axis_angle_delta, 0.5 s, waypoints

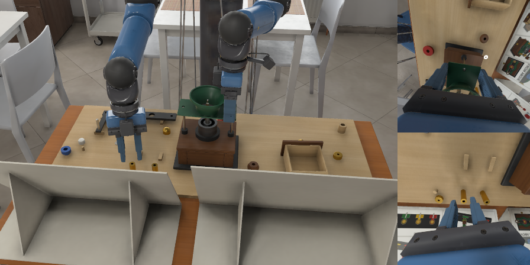R 629 -196 83, 20 5 -98, -25 97 0, 31. L 528 53 175, 0 -1 -100, 100 0 0, 72. Base. Camera 1393 53 787, -78 -7 -63, -9 100 0

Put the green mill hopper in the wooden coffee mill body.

right position: -0.1 -0.1 -1.4; rotation: 0.61 0.54 0.58 0.9
left position: 0.0 0.0 -3.9; rotation: 0.75 -0.23 -0.62 1.5; gripper: 6.2
base: 0.0 0.0 0.0
